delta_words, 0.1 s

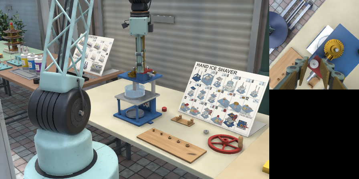R 20 379 1355, 0 100 0, 18 0 98, 37. Base. Camera 686, -1 35 94, 100 3 0

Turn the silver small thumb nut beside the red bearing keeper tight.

R up 9 B500500500
